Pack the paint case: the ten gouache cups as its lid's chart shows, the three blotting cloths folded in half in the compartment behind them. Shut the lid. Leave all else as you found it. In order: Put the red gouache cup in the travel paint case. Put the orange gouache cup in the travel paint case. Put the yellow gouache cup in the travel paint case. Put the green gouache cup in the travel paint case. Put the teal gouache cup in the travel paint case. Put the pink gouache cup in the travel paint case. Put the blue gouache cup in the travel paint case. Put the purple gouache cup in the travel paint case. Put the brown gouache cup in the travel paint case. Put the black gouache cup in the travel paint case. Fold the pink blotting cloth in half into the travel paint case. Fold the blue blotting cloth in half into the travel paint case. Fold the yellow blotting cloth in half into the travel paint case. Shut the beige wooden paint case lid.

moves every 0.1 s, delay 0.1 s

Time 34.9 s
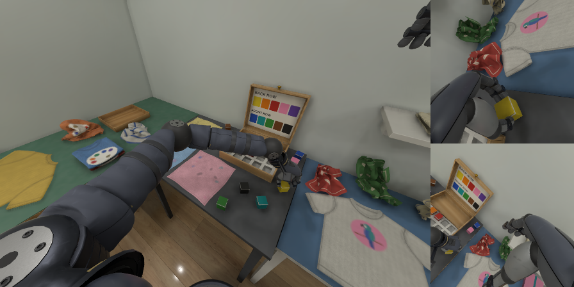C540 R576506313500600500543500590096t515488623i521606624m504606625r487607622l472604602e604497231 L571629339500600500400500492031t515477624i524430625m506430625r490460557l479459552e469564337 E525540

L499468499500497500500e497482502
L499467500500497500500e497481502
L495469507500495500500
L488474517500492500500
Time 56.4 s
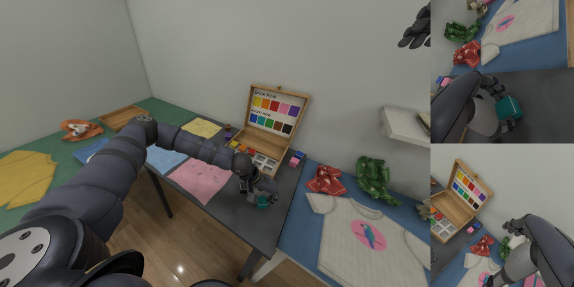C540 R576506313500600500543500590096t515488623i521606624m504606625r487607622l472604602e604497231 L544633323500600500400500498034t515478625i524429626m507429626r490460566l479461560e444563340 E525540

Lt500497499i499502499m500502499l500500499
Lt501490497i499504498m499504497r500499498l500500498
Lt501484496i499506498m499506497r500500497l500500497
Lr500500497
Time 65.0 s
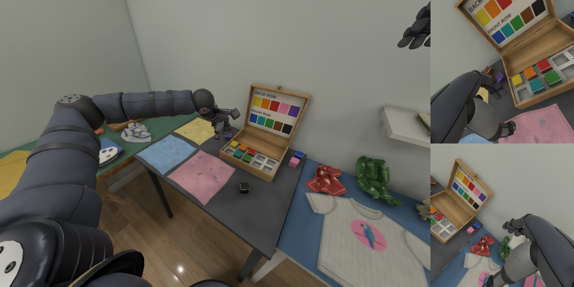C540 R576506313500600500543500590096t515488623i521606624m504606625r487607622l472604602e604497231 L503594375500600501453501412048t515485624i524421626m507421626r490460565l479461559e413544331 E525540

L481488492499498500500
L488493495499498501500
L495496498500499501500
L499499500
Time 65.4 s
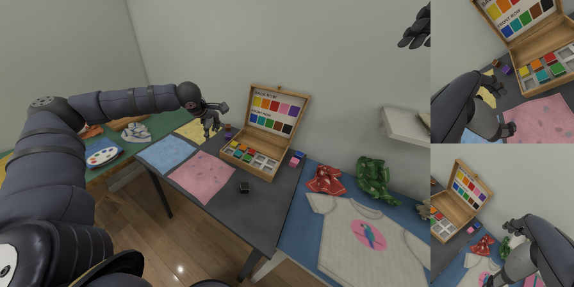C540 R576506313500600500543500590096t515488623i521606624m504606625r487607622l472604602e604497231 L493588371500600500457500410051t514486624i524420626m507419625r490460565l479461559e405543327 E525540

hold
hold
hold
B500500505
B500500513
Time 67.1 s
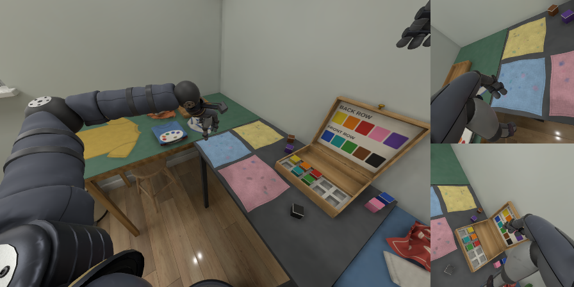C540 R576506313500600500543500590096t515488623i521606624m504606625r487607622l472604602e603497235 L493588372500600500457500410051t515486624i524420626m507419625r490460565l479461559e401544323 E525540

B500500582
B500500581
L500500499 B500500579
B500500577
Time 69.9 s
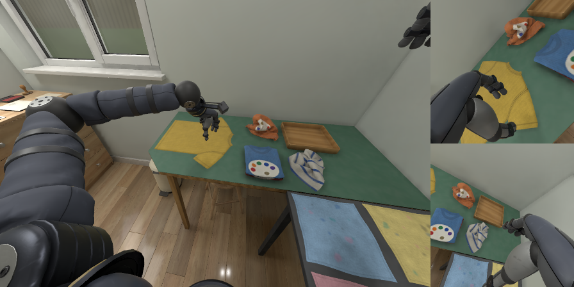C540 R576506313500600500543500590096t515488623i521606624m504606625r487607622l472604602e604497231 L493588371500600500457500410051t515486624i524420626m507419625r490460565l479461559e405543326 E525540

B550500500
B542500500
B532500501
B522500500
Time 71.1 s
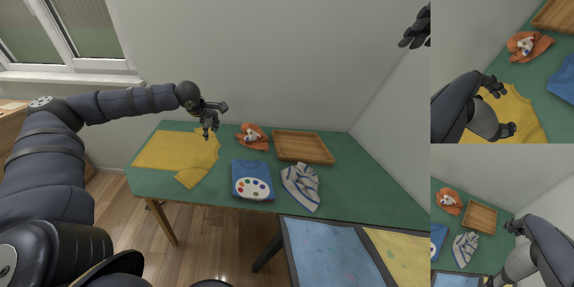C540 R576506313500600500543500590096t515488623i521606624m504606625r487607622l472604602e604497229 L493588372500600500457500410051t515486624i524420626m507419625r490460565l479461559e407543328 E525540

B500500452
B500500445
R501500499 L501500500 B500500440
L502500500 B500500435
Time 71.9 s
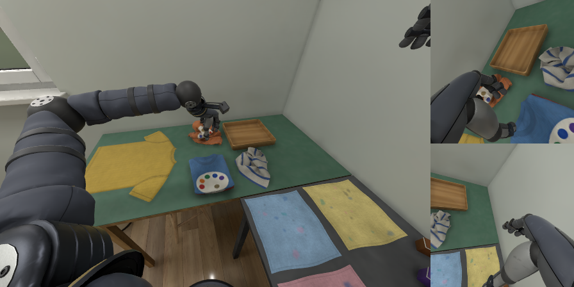C540 R576506313500600500543500590096t515488623i521606624m504606625r487607622l472604602e604497231 L494588372500600500457500410051t515486624i524420626m507419625r490460565l479461559e405543327 E525540

R501500499 B500500418
B500500417
B500500416
B500500415
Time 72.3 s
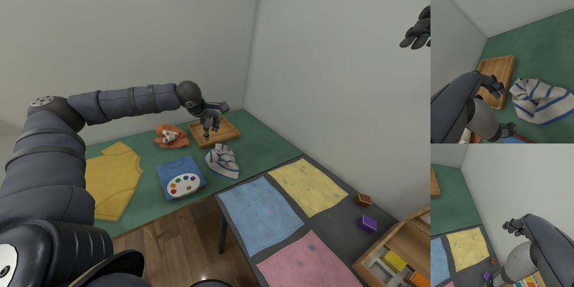C540 R576506313500600500543500590096t515488623i521606624m504606625r487607622l472604602e604497231 L494588372500600500457500410051t515486624i524420626m507419625r490460565l479461559e405543327 E525540

B500500415
B500500417
B500500419
B500500421
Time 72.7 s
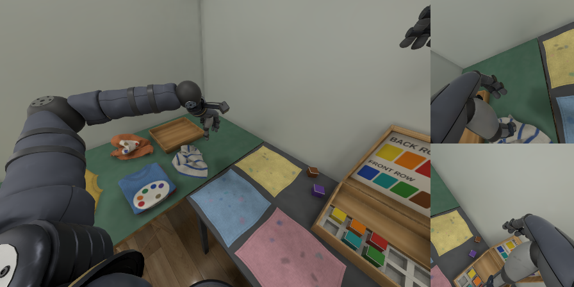C540 R576506313500600500543500590096t515488623i521606624m504606625r487607622l472604602e604497231 L494588372500600500457500410051t515486624i524420626m507419625r490460565l479461559e405543327 E525540

B500500424
B500500428
B500500432
B500500436
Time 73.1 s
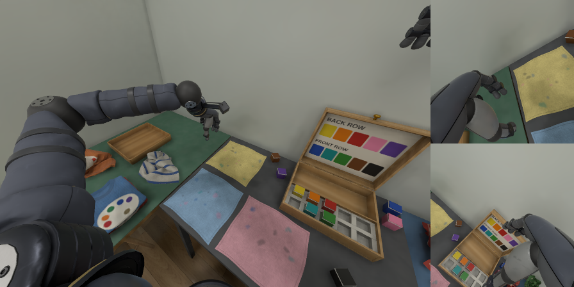C540 R576506313500600500543500590096t515488623i521606624m504606625r487607622l472604602e604497231 L494588372500600500457500410051t515486624i524420626m507419625r490460565l479461559e405543327 E525540

R499500500 B500500442
B500500448
B500500454
R499499501 L499500500 B500500460
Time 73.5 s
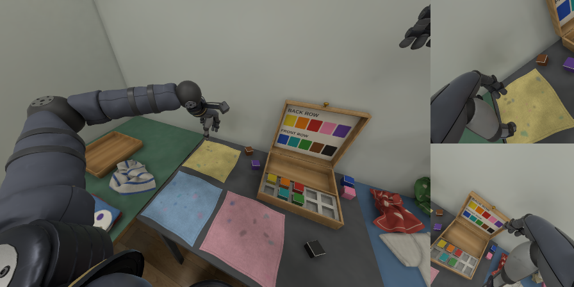C540 R576506313500600500543500590096t515488623i521606624m504606625r487607622l472604602e604497231 L494588372500600500457500410051t515486624i524420626m507419625r490460565l479461559e405543327 E525540

B500500466
R499500500 L499500500 B500500473
R499500500 B500500481
L499500500 B500500489
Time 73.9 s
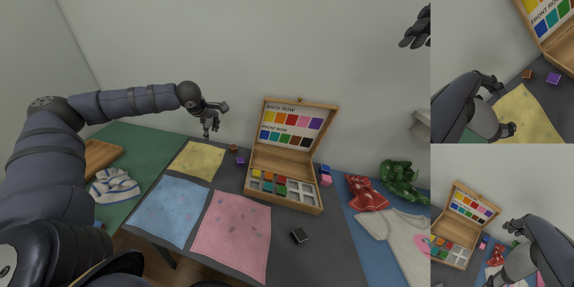C540 R576506313500600500543500590096t515488623i521606624m504606625r487607622l472604602e604497231 L494588372500600500457500410051t515486624i524420626m507419625r490460565l479461559e405544327 E525540

L498500500 B500500495
hold
R499500500
hold
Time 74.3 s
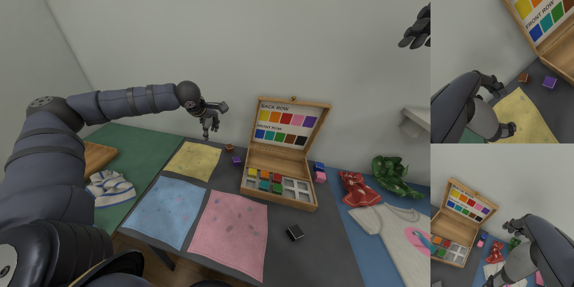C540 R576506313500600500543500590096t515488623i521606624m504606625r487607622l472604602e604497231 L493588372500600500457500410051t515486624i524420626m507419625r490460565l479461559e405544327 E525540

R500500500
hold
hold
E491501
E469503
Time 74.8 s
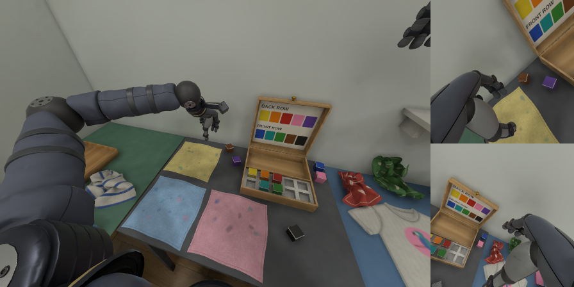C540 R576506313500600500543500590096t515488623i521606624m504606625r487607622l472604602e604497231 L493588372500600500457500410051t515486624i524420626m507419625r490460565l479461559e405544326 E525540

E442506
E425507
E431507
E455504
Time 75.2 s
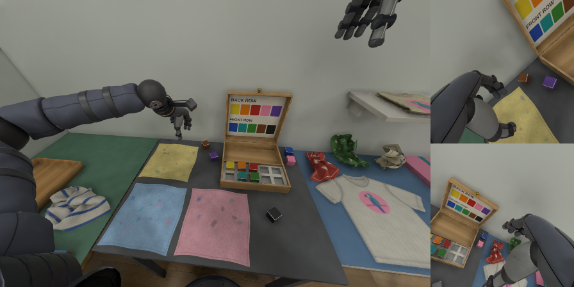C542 R550506331500600500517500599096t515488623i521606624m504606625r487607622l472604602e599496260 L455587366500600500483500401051t515486624i524420626m507419625r490460565l479461559e382543298 E509542

hold
hold
hold
hold
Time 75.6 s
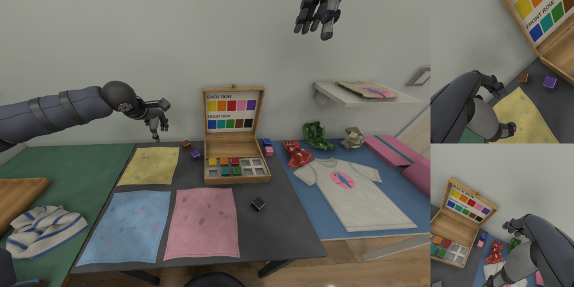C542 R542505335500600500509500600096t515488623i521606624m504606625r487607622l472604602e597496268 L445587362500600500490500400051t515486624i524420626m507419625r490460565l479461559e377543289 E505542

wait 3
Rr500497501
Ri501500500m501500500r500476499l501488505
Ri502500500m502500500r501442481l505457504
Ri502500500r502441455l507438480
Rr503464451l505451456
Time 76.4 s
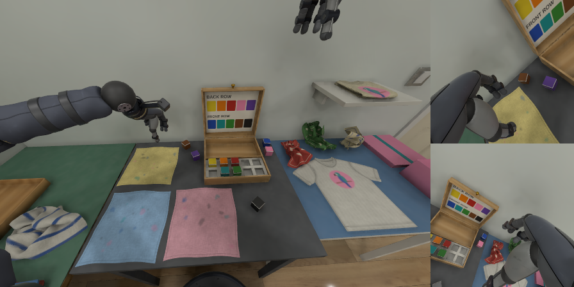C542 R542505335500600500509500600096t515488623i523605624m505606625r488561612l475573609e597496268 L445587362500600500490500400051t515486624i524420626m507419625r490460565l479461559e377543289 E505542

Rl503479459
hold
Rl500501492
R500501500t500501500m500499500r500500498
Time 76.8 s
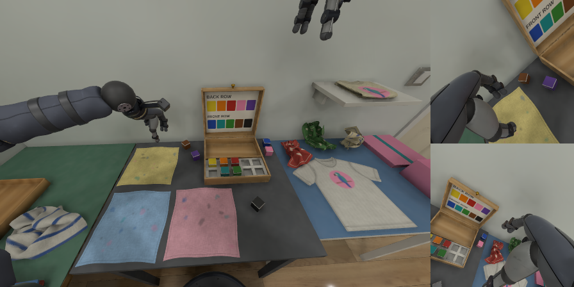C542 R542505335500600500509500600096t515488623i523606624m506606625r490540571l479538564e597496268 L445587362500600500490500400051t515486624i524420626m507419625r490460565l479461559e377543289 E505542

R502506502r500500498l500501497
R504513506i500497501r500500496
R507523511500499500500t500502501m500498500r500500498
R509532515t500504501i500495501m500495500r500500498
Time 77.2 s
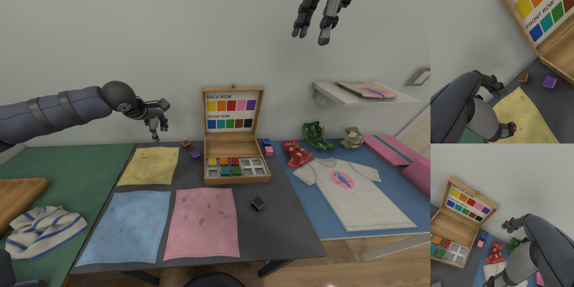C542 R543509337500600500509500600096t515489623i523604625m506605625r490540567l479539560e599499269 L445587362500600500490500400051t515486624i524420626m507419625r490460565l479461559e377543290 E505542

R511539519500499500500t500505501i500498500m500499500
R512543521500499500500t500513502i500495501m500496500r500500498l500500499
R512545521500499500500t500504500i501497500m500495500r500500499l501500500e515520506
R512545521500499500500t500510501i500494501m500494500l500500499e513519505
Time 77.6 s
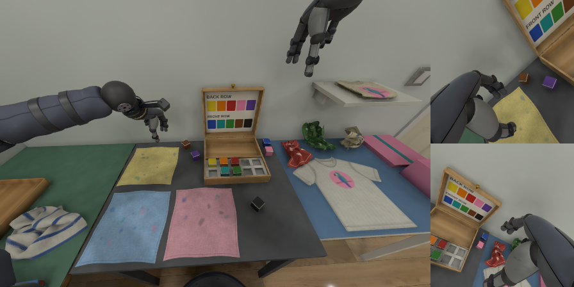C542 R548524344500600500508500600090t515496625i523600625m506602625r490540566l479539560e604505272 L445587362500600500490500400051t515486624i524420626m507419625r490460565l479461559e377543289 E505542

R512545520500498500500t500497499i500501499m501499500l501500500e512520506
R513545520t500502499i500497499m501495500r500500501l500500501
R513545521t500501499m500495500l500500501
R513545522501499500500t500504500i500495500m500495500
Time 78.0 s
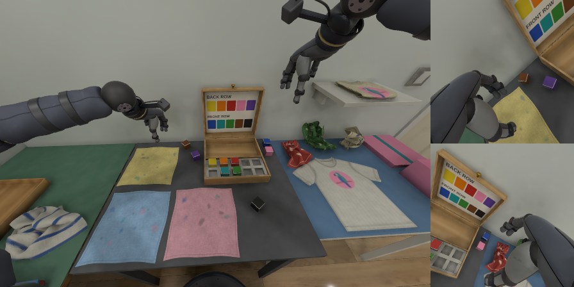C542 R553544353500600500506500600082t515500625i523596625m507597625r490540566l479539559e609514275 L445587362500600500490500400051t515486624i524420626m507419625r490460565l479461559e377543289 E505542

R512545521501498500500t500504500i500494500m500495500
R512545521t500506500i500494500m500495500
R512545521500499500500i500494500m500495500e503519508
R513544521t500505500i500494500m500495500e502517507
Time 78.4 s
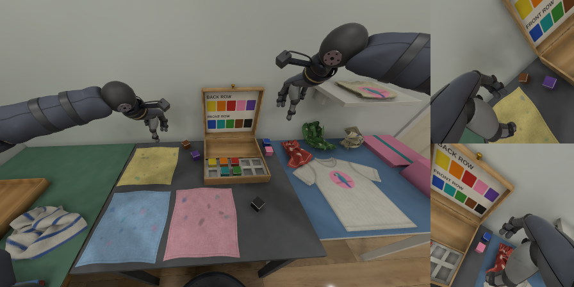C542 R559566364500600500503500600067t515506624i523588625m506589625r490540566l479539560e612526279 L445587362500600500490500400051t515486624i524420626m507419625r490460565l479461559e377543289 E505542

R513544521500499500500t500505500i500495500m500495500e501520509
R512544521t500505500i500494500m500495500e500520509
R511544521501499500500t500504500m500495500e498519510
R511542522501499500500t500507500i500496500r500500499l500500499
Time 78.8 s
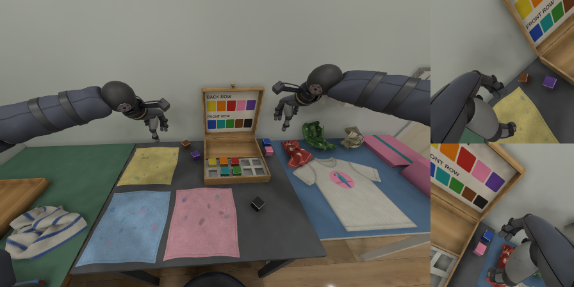C542 R564583372500600499502501600056t515511624i523582625m506583625r490540566l479539560e612532282 L445587362500600500490500400051t515486624i524420626m507419625r490460565l479461559e377543289 E505542

R510540522t500499500i500499500m500499500
R509538522t500504500i500497500m500497500
R507536521t500509499i500495500m500494499r500500498l500500498
R506534518t500501500i501500500m500499500r500500501l500500501
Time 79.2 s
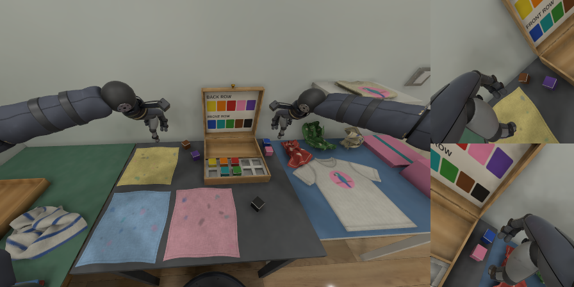C542 R569603382500600500501500600047t515516624i523578625m506579625r490540566l478539559e608543290 L445587362500600500490500400051t515486624i524420626m507419625r490460565l479461559e377543289 E505542

R504532512t500497500i500502500m500501500
R503530506
R501525502
R500520500
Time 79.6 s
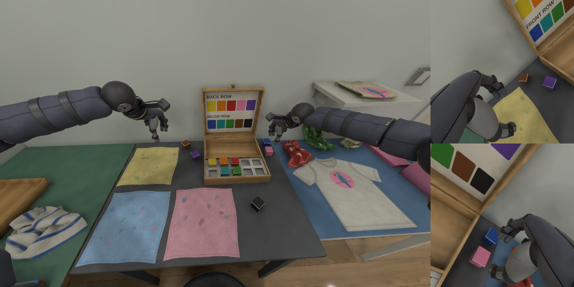C542 R570617387500600500501500600048t515516624i523578625m506579625r490540566l478539560e606550293 L445587362500600500490500400051t515486624i524420626m507419625r490460565l479461559e377543289 E505542

R500513500
R500507500
R500502500
hold
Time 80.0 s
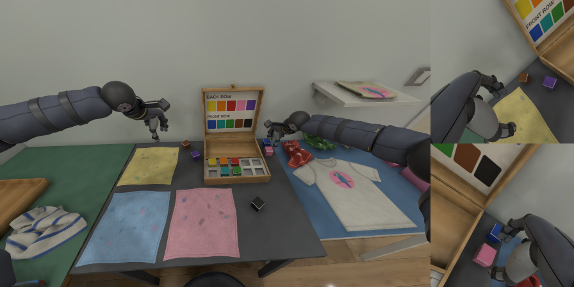C542 R570622387500600500501500600048t515515624i523578625m506579625r490540567l478539560e605551293 L445587362500600500490500400051t515486624i524420626m507419625r490460565l479461559e377543289 E505542

hold
R500502499
R500505499
R499510499
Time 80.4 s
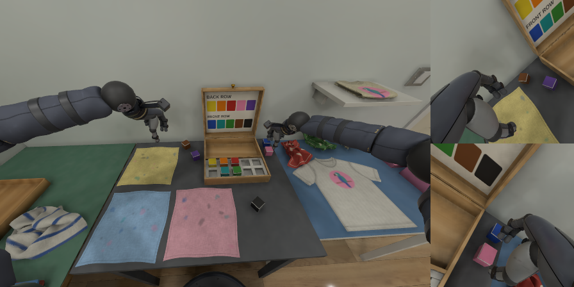C542 R570622387500600500501500600048t515515624i523578625m506579625r490540567l478539560e606552293 L445587362500600500490500400051t515486624i524420626m507419625r490460565l479461559e377543289 E505542

R498514500
R498516500500501500500
R499515500
R500513499
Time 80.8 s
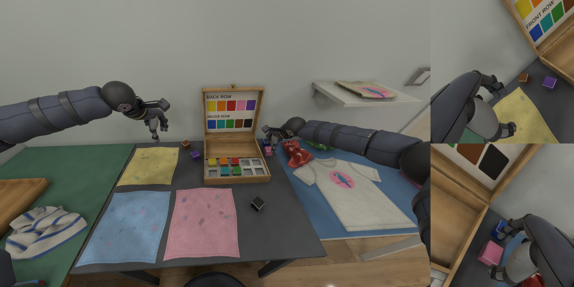C542 R570628387500600500502500600048t515515624i523578625m506579625r490540567l478539560e605554294 L445587362500600500490500400051t515486624i524420626m507419625r490460565l479461559e377543289 E505542

R500511499
R500508500
R500505500
hold
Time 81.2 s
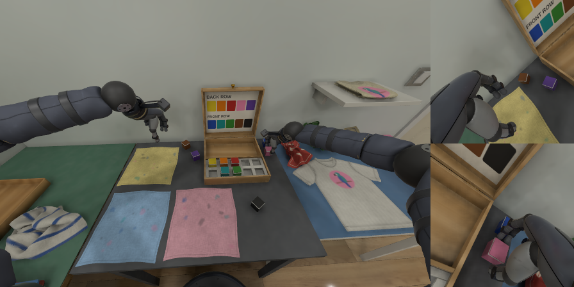C542 R569633387500600500502500600048t515515624i523578625m506579625r490540567l478539560e604557294 L445587362500600500490500400051t515486624i524420626m507419625r490460565l479461559e377543289 E505542

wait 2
R500500500
Rt500504500i500496500m500496500
Rt500512500i500488500m500488500
Rt500512500m500488500
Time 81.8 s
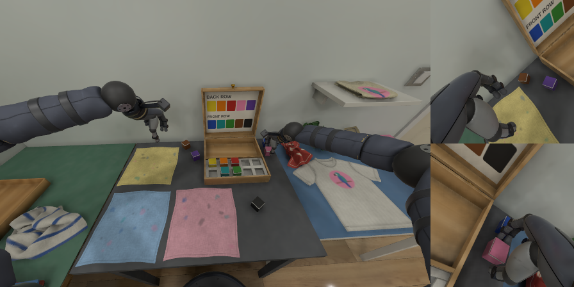C542 R570633387500600500502500600039t515519624i523574625m506574625r490540567l478539560e604557295 L445587362500600500490500400051t515486624i524420626m507419625r490460565l479461559e377543289 E505542

Rt500504500i500496500m500496500
Ri500502499m500502499r500501499l501500499
Rt501508498i500499499m500500498r500500497l501500497
Rt501512497i499496499m500496498
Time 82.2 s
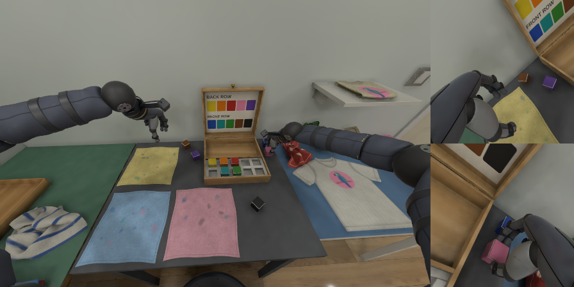C542 R570633387500600500502500600034t515523624i524572625m506572625r490540565l479539559e604557295 L445587362500600500490500400051t515486624i524420626m507419625r490460565l479461559e377543289 E505542

Rt501510497r500500497l501500497
Rt501511498i499491499m499492499r500500497l501500497
Rr500500497
Rm500492498r500500497l500500498
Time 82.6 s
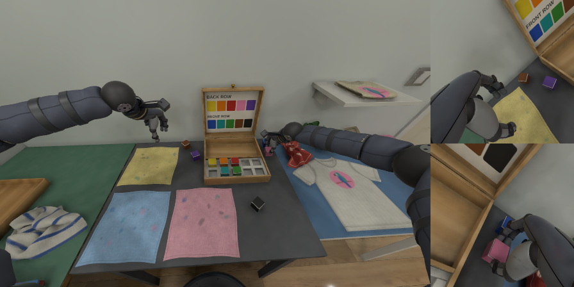C542 R569633387500600500502500600032t515524624i523571625m506571625r491540562l480539555e604557295 L445587362500600500490500400051t515486624i524420626m507419625r490460565l479461559e377543289 E505542

Rt501513497i500494498m500494498r500500497l500500498
R500497499e500494501
R500493499r499501498l500501498
R500485500
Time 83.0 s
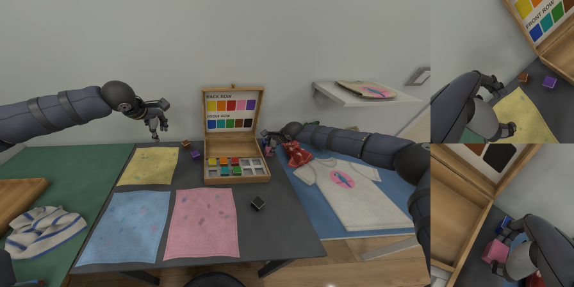C542 R569632386500600500502500600031t515523624i524570625m506570625r491540559l479539553e604555295 L445587362500600500490500400051t515486624i524420626m507419625r490460565l479461559e377543289 E505542

R500479500
R500474500t500513497i499494499r500501499l500501499
R500471500
R500469500
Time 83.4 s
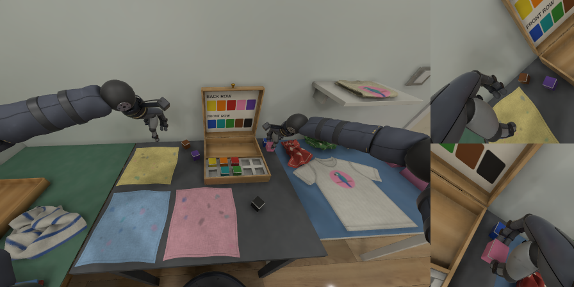C542 R570621387500600500502500600031t515524624i524570625m506570625r490541557l478541552e605550293 L445587362500600500490500400051t515486624i524420626m507419625r490460565l479461559e377543289 E505542

R498469499499499500500r500501499l500501499
R492471495
R485474489500499500500
R475483482500498500500t501513497r500502499
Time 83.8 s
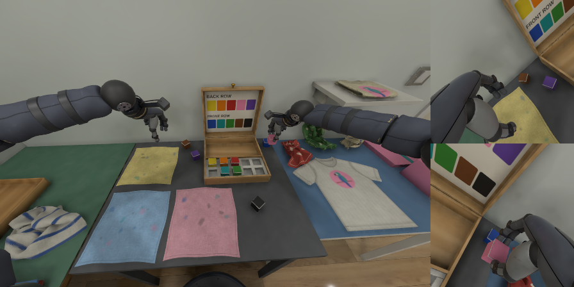C542 R567610385500600500501500600031t515524624i523570625m506570625r490542556l478542551e606545292 L445587362500600500490500400051t515486624i524420626m507419625r490460565l479461559e377543289 E505542

R467493476500498500500
R463499474500498500500
R463500474500498500500
R462500474
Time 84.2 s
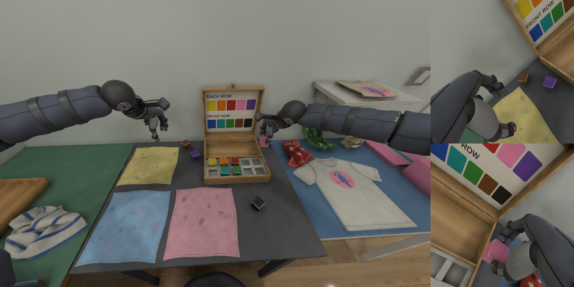C542 R553607375500600500498500600031t515524624i523570625m506570625r490543556l478542551e607541291 L445587362500600500490500400051t515486624i524420626m507419625r490460565l479461559e377543289 E505542

R463500474500498500500
R466504476
R472510479499498500500e491499507
R483516487e492503507
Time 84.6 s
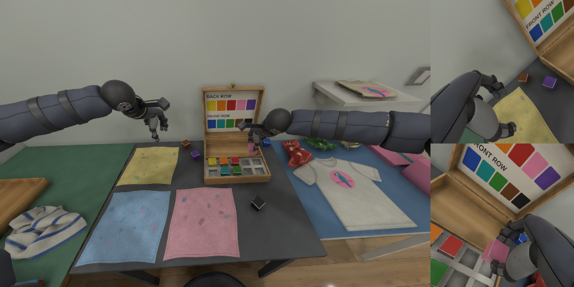C542 R538608365500600501496499600031t515524624i523570625m506570625r490543556l478542551e604540293 L445587362500600500490500400051t515486624i524420626m507419625r490460565l479461559e377543289 E505542

R493520495e496508505
R499521499e497510504
R501517500
R500511500
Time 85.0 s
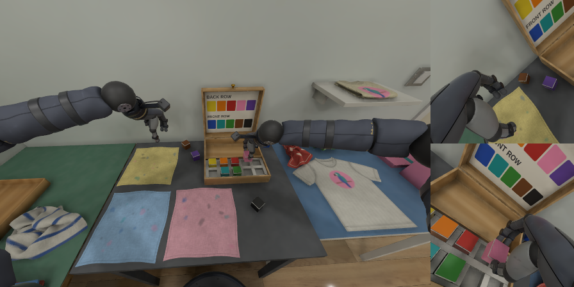C542 R535617362500600500495500600031t515524624i523570625m506570625r490543556l478542551e601544296 L445587362500600500490500400051t515486624i524420626m507419625r490460565l479461559e377543289 E505542

R500506500
R500503500
hold
hold
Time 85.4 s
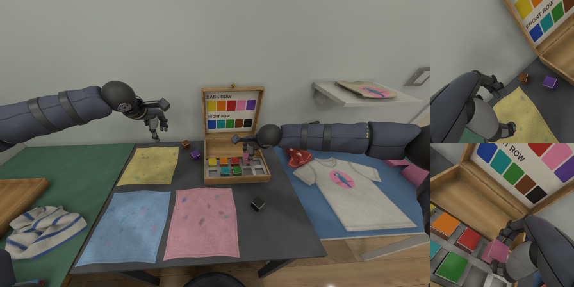C542 R535619362500600500495500600031t515524624i523570625m506570625r490543556l478542551e601545296 L445587362500600500490500400051t515486624i524420626m507419625r490460565l479461559e377543289 E505542

hold
R499500500
R499502501
R499505503
R499507503500501500500
R499508502
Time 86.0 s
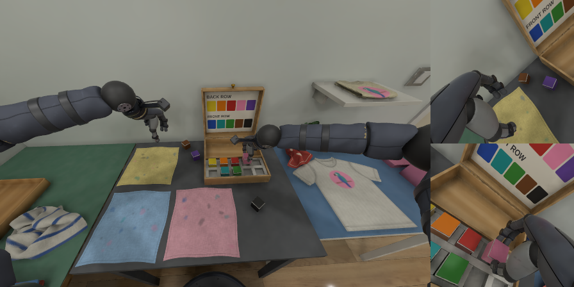C542 R534620363500600500495500600031t515524624i523570625m506570625r490543556l478542551e600546296 L445587362500600500490500400051t515486624i524420626m507419625r490460565l479461559e377543289 E505542

R500509500
R500509500
R500509500
R500507500
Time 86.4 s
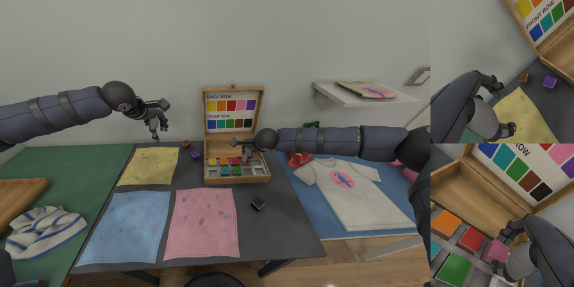C542 R534625363500600500496500600031t515524624i523570625m506570625r490543556l478542551e599548298 L445587362500600500490500400051t515486624i524420626m507419625r490460565l479461559e377543289 E505542

R500504500
hold
hold
hold
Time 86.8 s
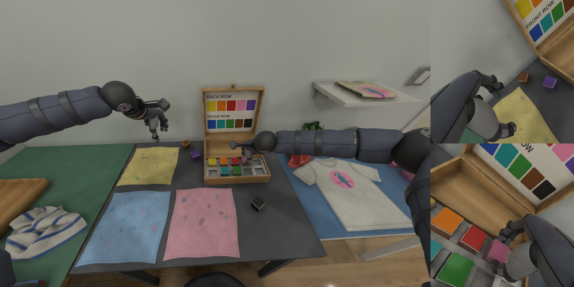C542 R534626363500600500496500600031t515524624i523570625m506570625r490543556l478542551e599549298 L445587362500600500490500400051t515486624i524420626m507419625r490460565l479461559e377543289 E505542

Rt500507499i500497500m500497499
Rt500501500i500499500m500499500
Rt500498500i500501500m500501500
Rt500497500i500503500m500503500
Rt500497500i500504500m500504500
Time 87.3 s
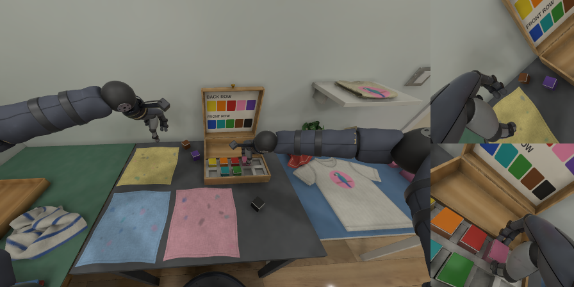C542 R534626363500600500496500600035t515521624i524571625m506571625r490543556l478542551e599549298 L445587362500600500490500400051t515486624i524420626m507419625r490460565l479461559e377543289 E505542

hold
Ri500501500r500499502l500499501
Rt500499500r500498506l501498505
Ri500501500r500498504l500498504
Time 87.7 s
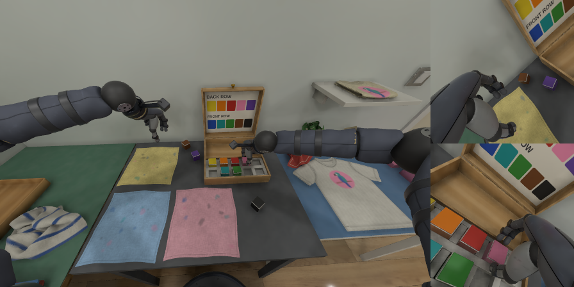C542 R534626363500600500496500600040t515519624i524575625m506575625r490543556l478542551e599549298 L445587362500600500490500400051t515486624i524420626m507419625r490460565l479461559e377543289 E505542

Rr500498506l501498506
Rr500499505
Rr500499505l501500504
Rr500500502l500500502
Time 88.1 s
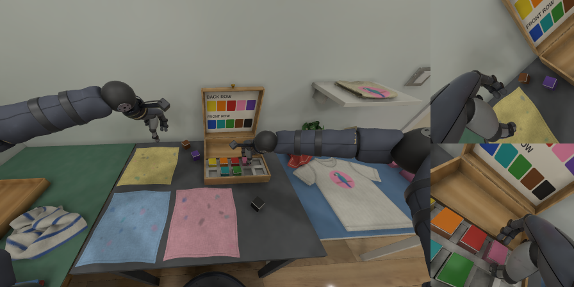C542 R534626363500600500496500600041t515519624i524575625m506575625r490540564l479539558e599549298 L445587362500600500490500400051t515486624i524420626m507419625r490460565l479461559e377543289 E505542

R500499500r500500501
R500496500
R500491500
R500485499
